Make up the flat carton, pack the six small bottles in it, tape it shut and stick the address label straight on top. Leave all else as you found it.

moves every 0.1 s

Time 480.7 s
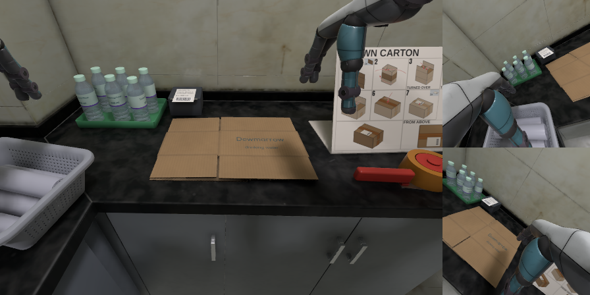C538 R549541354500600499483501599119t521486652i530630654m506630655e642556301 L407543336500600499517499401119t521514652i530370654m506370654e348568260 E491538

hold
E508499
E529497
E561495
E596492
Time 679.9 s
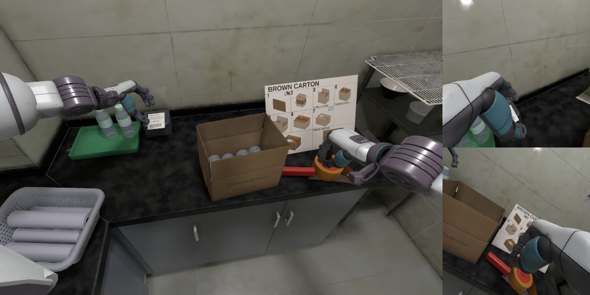C546 R578625359496596526484474595000t520552652i530566655m505565654e656580229 L429617413542588523503524403063t521483653i530401655m506400654e336544291 E520546

L452510508499481492500
L451510508499481492500
L452511508499481492500
L452510508498481492500
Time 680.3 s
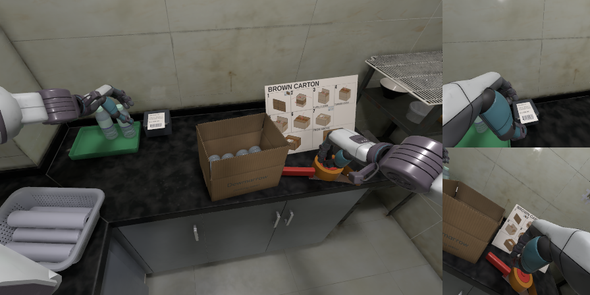C546 R578625359496596526484474595000t520552652i530566655m505565654e656580229 L410621416545583534530521407063t521483653i530401655m506400654e334541285 E520546

L453510508498481493500
L453510507499481493500e496500491
L452510506499480493500
L452510506499480492500
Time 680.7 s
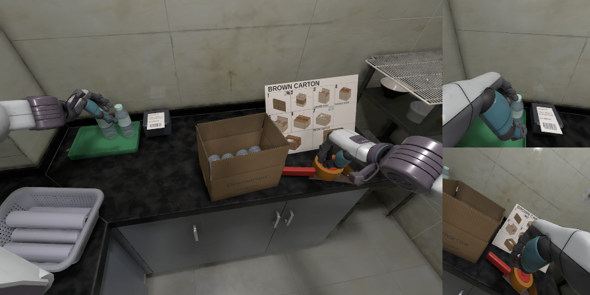C546 R577624359496596526484474595000t520552652i530566655m506565654e656580229 L390624419543579543556515418063t521483653i530401655m506400654e332539281 E520546

L452509506499481492500
L452512506499481493500
L453515506498481493500
L454518506498481493500
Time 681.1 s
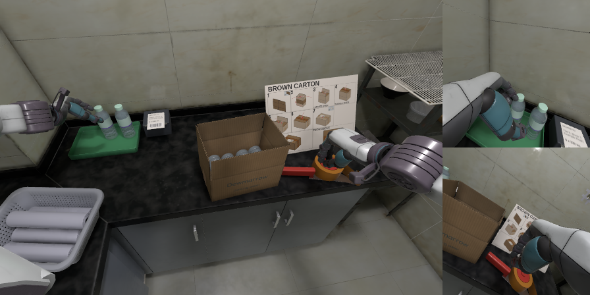C546 R578624359496596526484474595000t520552652i530566655m505565654e656580229 L373628421540576552574507433063t521483653i530401655m506400654e332539280 E520546

L457522507499482493500
L471527512499486495500
L486531518499490497500
L500528520
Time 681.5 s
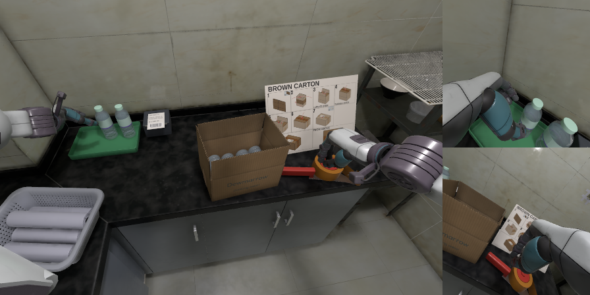C546 R578624359496596526484474595000t520552652i530566655m505565654e656580229 L360639427535573559586499450063t521483653i530401655m506400654e334543286 E520546

L506522516500497500500
L507511509
L503504503
hold
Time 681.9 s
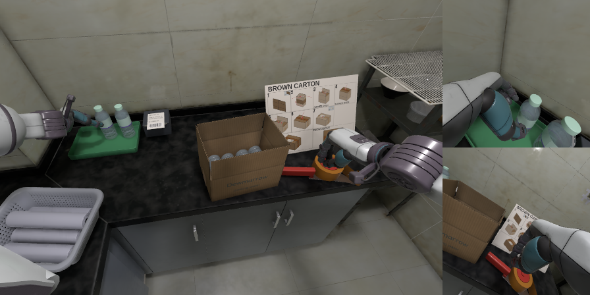C546 R578624359496596526484474595000t520552652i530566655m505565654e656580229 L362643430534573559587499451063t521483653i530401655m506400654e336547291 E520546

hold
hold
L504509507t500503500i500497500m500498500
L508517515t500506500i500494500m500494500
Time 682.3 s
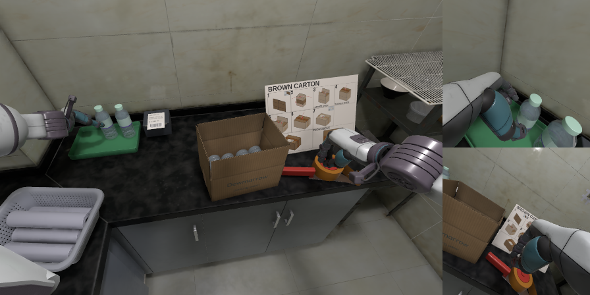C546 R578624359496596526484474595000t520552652i530566655m505565654e656580229 L362644431534573559587500451063t521484653i530401655m506400654e337548292 E520546

L511524520i500494500e514515525
L511523520
L509517515m500499500
L505514508
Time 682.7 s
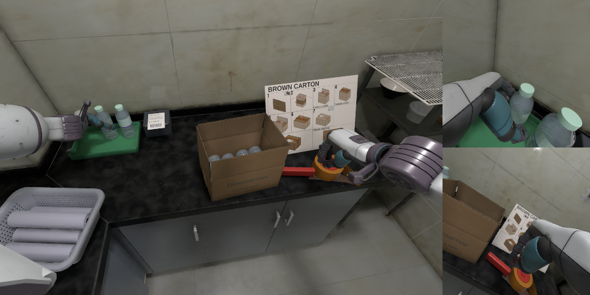C546 R578625359496597526484474595000t520552652i530566655m505565654e656580229 L367654439534573559587499451074t521489653i530395655m506395654e342554301 E520546

L502505504
hold
L500500499
hold
hold
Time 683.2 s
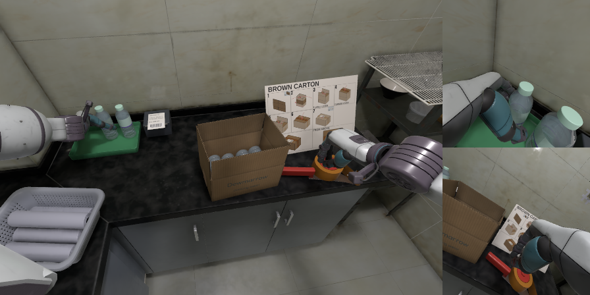C546 R578625359496596526484474595000t520552652i530566655m506565654e656580229 L367655440534573559587500451074t521489653i530395655m506395654e343555303 E520546

Lt500496500i500503500m500503500
Lt500495500i500505500m500505500
Lm500505500
Lt500496500i500505500m500505500
Lt500496500i500505500m500505500
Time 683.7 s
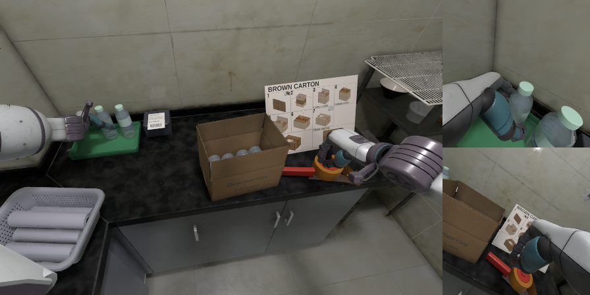C546 R578625359496596526484474595000t520552652i530566655m505565654e656580229 L367655440534573559587500451065t521485653i530399655m506399655e343555303 E520546

Lt500496500i500505500m500505500
Lt500496500i500505500m500505500
Lt500496500i500505500m500505500
Lt500496500i500505500m500505500
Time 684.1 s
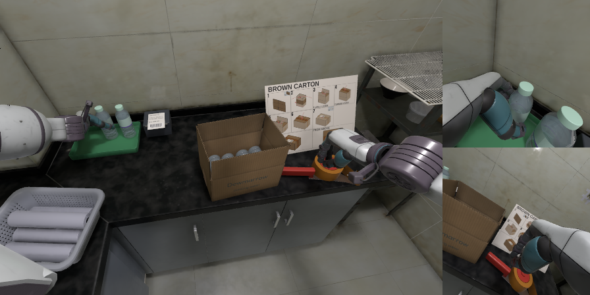C546 R578625359496596526484474595000t520552652i530566655m505565654e656580229 L367655440534573559587500451054t521480653i530406655m506406655e343555303 E520546

Lt500501500i500501500m500505500
Lt500497500i500502500m500501500
Lt501491499i500505499m500501499
Lt501485498i500509499m500502499
Lt501485498m500504499
Lt501485498i500511498m500506499
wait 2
L500491500
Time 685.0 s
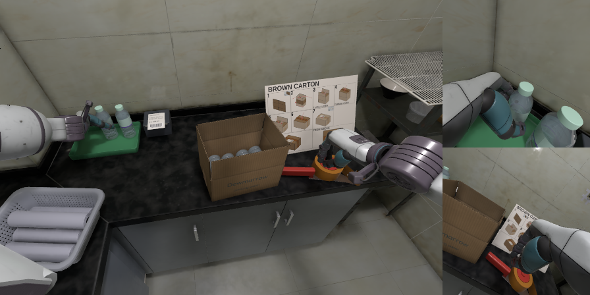C546 R578625359496596526484474595000t520552652i530566655m505565654e656580229 L367655440534573559587500451050t521478653i530409655m506409654e343555303 E520546

L500480500
L501463500500501500500
L502451497500502500500
L504443495500503501500
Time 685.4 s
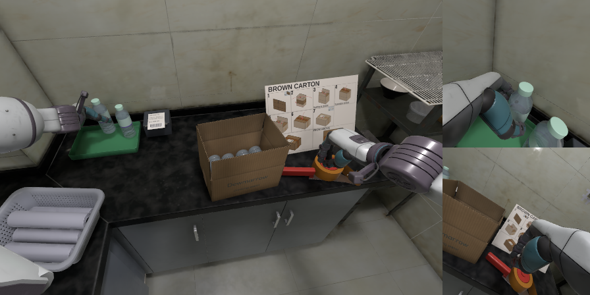C546 R578625359496596526484474595000t520552652i530566655m505565654e656580229 L367643439534573559587500450050t521479653i530409655m506409655e340551298 E520546

L507442492500504502500
L511444491500506502500
L513447489500507503500
L518457485500510504500
